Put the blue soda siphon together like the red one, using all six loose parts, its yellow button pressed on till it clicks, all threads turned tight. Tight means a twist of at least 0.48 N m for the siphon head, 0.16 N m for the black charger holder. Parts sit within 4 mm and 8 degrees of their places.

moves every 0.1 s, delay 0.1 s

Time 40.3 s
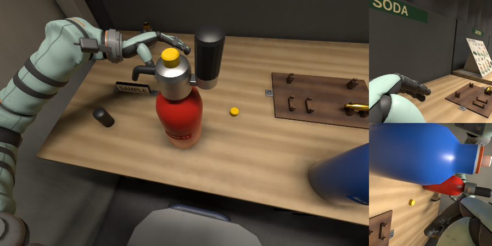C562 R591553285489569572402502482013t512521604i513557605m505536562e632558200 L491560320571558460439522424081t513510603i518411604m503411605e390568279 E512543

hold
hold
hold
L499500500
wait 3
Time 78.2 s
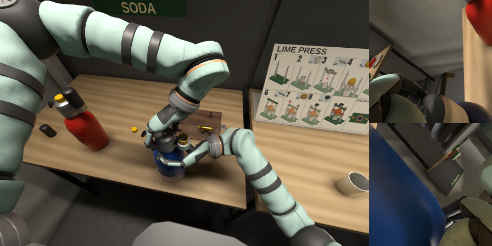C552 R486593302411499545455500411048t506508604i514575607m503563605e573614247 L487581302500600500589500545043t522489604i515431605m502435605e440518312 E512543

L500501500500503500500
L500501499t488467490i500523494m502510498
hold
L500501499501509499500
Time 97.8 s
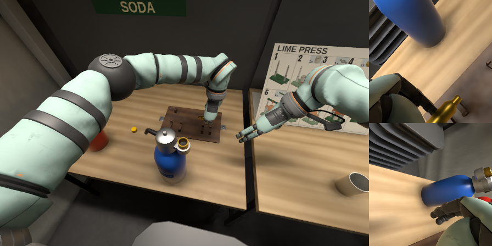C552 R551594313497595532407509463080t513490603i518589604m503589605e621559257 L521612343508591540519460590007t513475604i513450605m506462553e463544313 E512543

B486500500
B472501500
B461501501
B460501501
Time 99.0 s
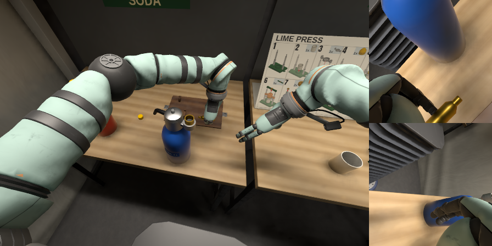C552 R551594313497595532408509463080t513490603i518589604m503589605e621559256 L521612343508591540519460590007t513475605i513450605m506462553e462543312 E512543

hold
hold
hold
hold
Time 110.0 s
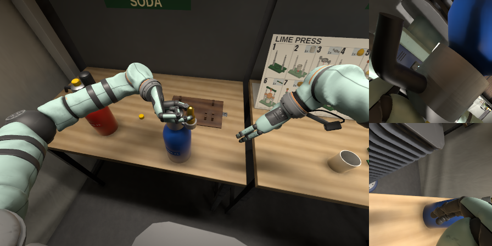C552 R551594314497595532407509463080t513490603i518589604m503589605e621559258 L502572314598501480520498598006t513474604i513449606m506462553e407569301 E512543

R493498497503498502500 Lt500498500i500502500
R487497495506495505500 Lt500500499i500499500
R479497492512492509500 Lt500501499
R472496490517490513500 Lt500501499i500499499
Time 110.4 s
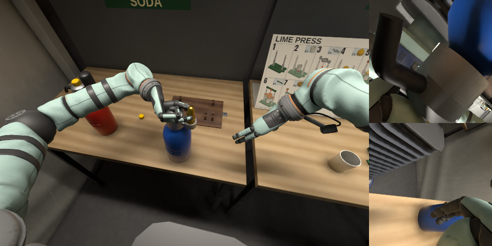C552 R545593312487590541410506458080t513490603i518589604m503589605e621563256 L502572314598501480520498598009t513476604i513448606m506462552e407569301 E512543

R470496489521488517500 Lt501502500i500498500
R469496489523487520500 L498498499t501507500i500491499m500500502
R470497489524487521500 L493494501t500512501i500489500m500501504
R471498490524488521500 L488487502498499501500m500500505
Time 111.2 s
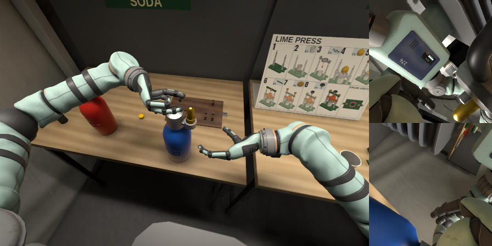C552 R516590306431523568429498429080t513490603i518589604m503589605e604603240 L496557315599511491507514599026t513487604i513435606m505463560e399561298 E512543

R468505506515494513500 L502437495479480515500t500510500e481458491
R475506509510497509500 L499439497478478515500t500506500e478452485
R484505508506499504500 L492442500479477515500
R491503505503500501500 L484448502480475515500
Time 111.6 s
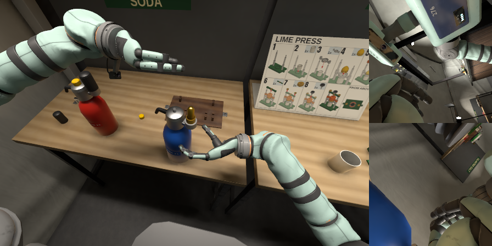C552 R504592309425501566434500425080t513490603i518589604m503589605e589612240 L494531315592536515470542586040t513497604i513425605m505464562e389540291 E512543

L475454505481474514500
R500499499500500500500 L466461509482474513500
R501499499 L458468513483473513500
L452474516484473513500
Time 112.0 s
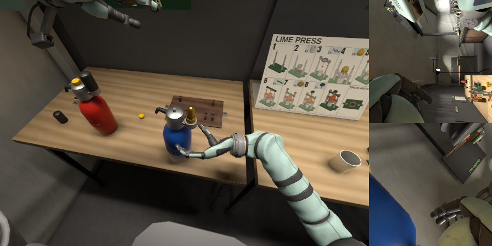C552 R503593310425500566434500425080t513490603i518589604m503589605e588612241 L479515321571561536431551552041t513497605i513425605m505464562e381522274 E512543

L449481517486474512500
L447486518487475511500
L446490519488476510500
L446494519489477510500
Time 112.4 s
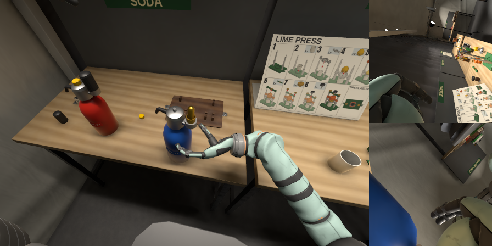C552 R503593310425500566434500425080t513490603i518589604m503589605e588612241 L458510328548577543412545516041t513497605i513425605m505464562e378518264 E512543

L446499519489477510500
L446502519489477510500
L446505519490478509500
L447509520491478509500
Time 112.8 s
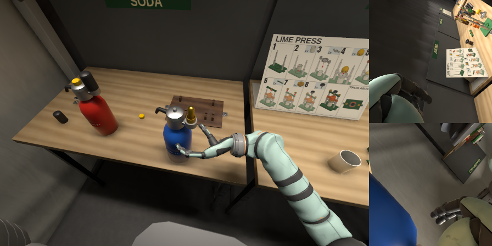C552 R503593310425500566434500425080t513490603i518589604m503589605e588612241 L432510337522588542408533478041t513497605i513425605m505464562e377517260 E512543

L447514520491478509500
L448517519491479508500
L450521519491479507500
L451525519492479506500
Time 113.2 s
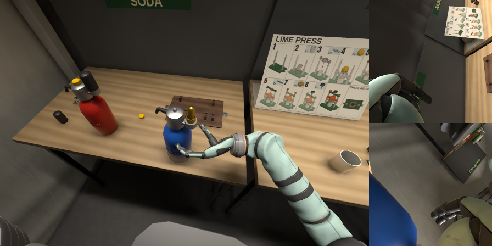C552 R503593310425500566434500425080t513490603i518589604m503589605e588612241 L408517345500595532418519446041t513497605i513425605m505464562e377518260 E512543

L453531518492480506500
L456535517492482505500
L459540516493483505500
L462544514494483504500
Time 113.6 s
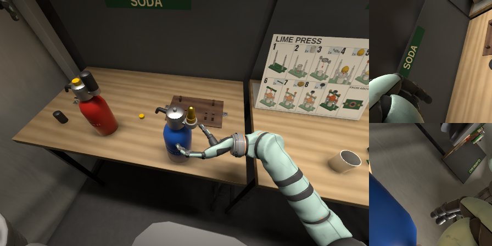C552 R503593310425500566434500425080t513490603i518589604m503589605e588612241 L386531353486597518437506423041t513497605i513425605m505464562e377519262 E512543

L466547513494484502500
L470550512494485501500
L473554511495487501500
L476556509496488500500
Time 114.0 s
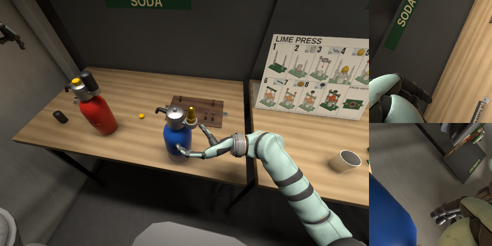C552 R504593310425500566434500425080t513490603i518589604m503589605e588612241 L369555359481598505459497409041t513497605i513425605m505464562e377523265 E512543

L479557508496489499500e502512513
L481559507497490498500
L483559506498491497500
L485560504498492496500
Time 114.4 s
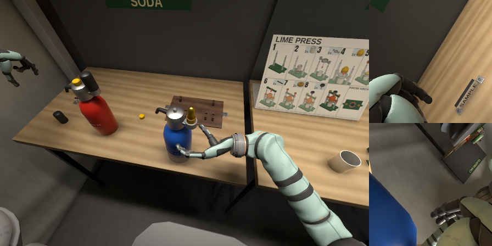C552 R504593310425500566434500425080t513490603i518589604m503589605e588612241 L361577362484599498473494404041t513497605i513425605m505464562e377527269 E512543

L488559503499494494500
L491555502500496494500
L494545501502497494500
L497534500503499494500
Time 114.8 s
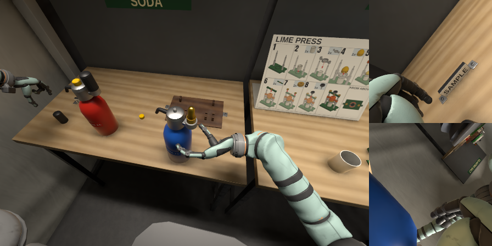C552 R504593310425500566434500425080t513490603i518589604m503589605e588612241 L355604363495600496481496402041t513497605i513425605m505464562e379542277 E512543

L499521498503500496500
L500511498502500497500
hold
L502499498501501500500
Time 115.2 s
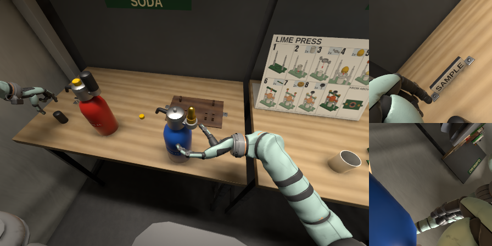C552 R504593310425500566434500425080t513490603i518589604m503589605e588612241 L355611364500600499481499402041t513497605i513425605m505464562e380548279 E512543

L501498498
hold
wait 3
R502499499 L502497499
R503499499 L503497499
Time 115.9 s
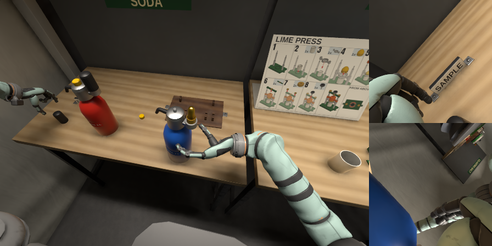C552 R504593310425500566434500425080t513490603i518589604m503589605e588612241 L355611363500600500480500402041t513497605i513425605m505464562e380548278 E512543

hold
hold
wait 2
R501498498 Lt500501500i500498500m500500503
Lt500505500i502493500m499499516
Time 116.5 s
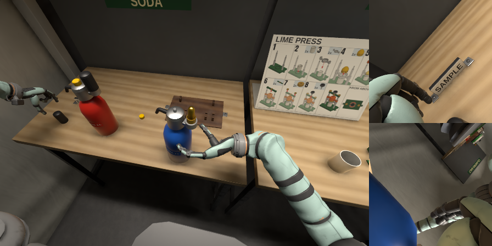C552 R504593310425500566434500425080t513490603i518589604m503589605e589612241 L355611364500600500480500402041t513498605i513424605m505464563e380547278 E512543

Lt500509500i504489500m498483534
Lt500511499i504489499m498454538
Lt500508499i503493499m499454526
Lm500467509
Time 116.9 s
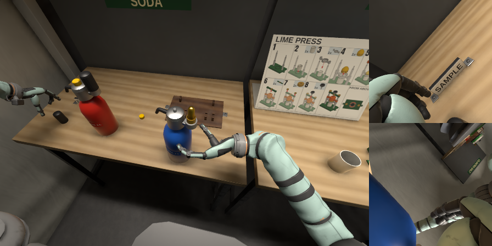C552 R504593310425500566434500425080t513490603i518589604m503589605e589612241 L355611364500600500480500402070t513508604i517412605m503437602e380547278 E512543

Lt500502499m500483500
hold
L501497498m500495500
hold
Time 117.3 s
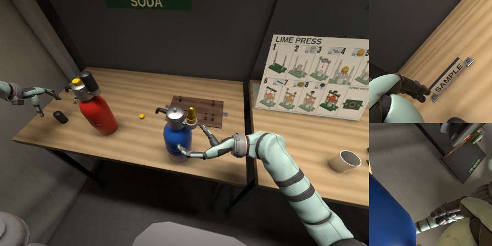C552 R504593310425500566434500425080t513490603i518589604m503589605e589612241 L355611364500600500480500402081t513510603i517411604m503412605e380547278 E512543

hold
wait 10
R497499502 L501501499t500495501i500504501m500502499
R492499505 L501506499t500487502i500510501m500507500
R486499510 L501513499t500483501i500514501m500512500
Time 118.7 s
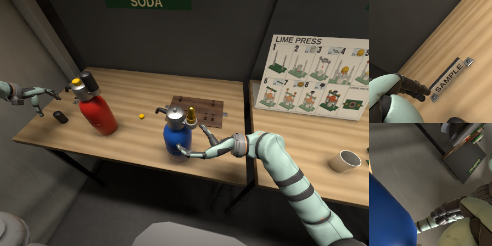C552 R503593311425500566434500425080t513490603i518589604m503589605e587612242 L355612364500600500480500402081t513508603i517414605m503412605e380549279 E512543

R482499514 L500518499i500512500m500513500
R480500516 L501521499t500496500i500504500m500512500
R481500515 L501520498t500495500i500504500m500510500
R486500512 L501516498t500495500i500504500m500505500
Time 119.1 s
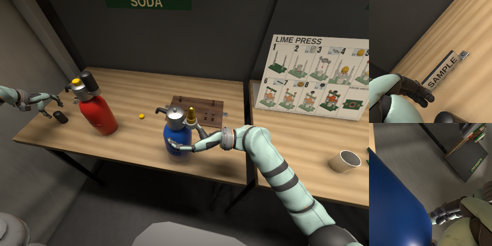C552 R496594317425500566434500425080t513490603i518589604m503589605e582612248 L355620364500600500480500402056t513494604i517426605m503425605e381553280 E512543

R491501509 L501512498m500505500
L502505498i500504500
R500499500 Lt500497500i500501500m500501500
R501499499500500501500 L501498498t500490499i500506499m500503499
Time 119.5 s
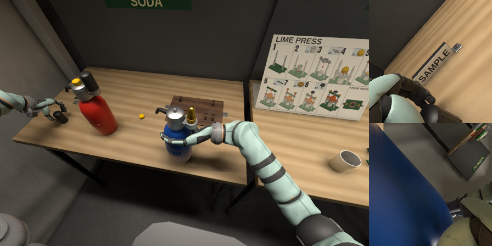C552 R491594321425500566434500425080t512489603i518590604m503589605e577611251 L355626364500600500480500402045t513489604i517431605m503433605e383558281 E512543

Rt501505502i500495502m500497500 Lt500497500i500504500m500503500
Rm500494500 Lt500496500i500505500m500505500
Lt500497500i500505500m500504500
Rt501501500i500496501m500494500 Lm500505500
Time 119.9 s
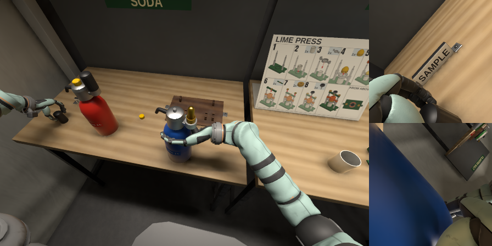C552 R491594321425500566434500425080t512489603i518590604m503585605e577611251 L355626364500600500480500402035t513484604i517436605m503436605e383558282 E512543

Rm500494500 Lt500497500i500505500m500505500
Rm500494500 Lt499500500i500504500m500505500
Rm500495500 Lt500501500i501500500m501500500
Rm500495500 Lt501488498i500506499m500503499
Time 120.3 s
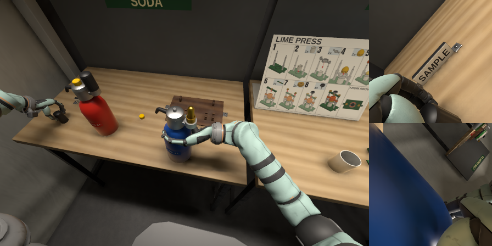C552 R491594321425500566434500425080t513489603i517587605m503579605e577611251 L355626364500600500480500402030t513483604i517440605m503440605e383558282 E512543

Rm500495500 Lt502475493i500514496m500506498
Rm500495500 Lt503468488i499519493m500510496
Rm500495500
Rm500495500 Lt503470488i499520493m500513496
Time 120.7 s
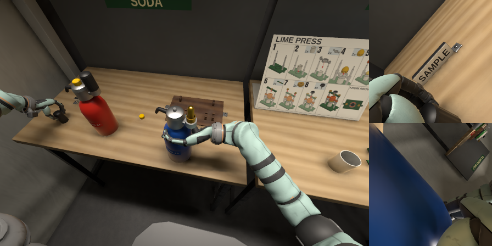C552 R491594321425500566434499425078t513489603i517587605m503573605e577611251 L355626364500600500480500402026t513479604i518441605m503440605e383558282 E512543

Rm500495500
Rt500513503i500493502m500499500 Lm501512496
Rt500526503i500485502m500496499
Rt501538501i500477502m500491498
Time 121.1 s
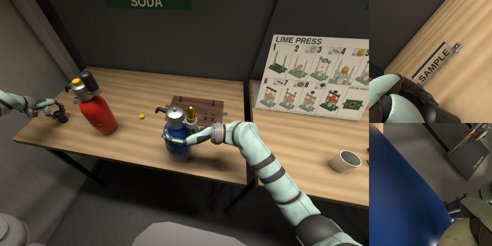C552 R491594321425500566434500425073t513492604i517585605m503570605e577611251 L355626364500600500480500402026t513479604i518442605m503441605e383558282 E512543

R500499499t502538500i500476502m500488498
Rt506533498i499475500m501487497
Rt509530497m501487497
Rm501488497
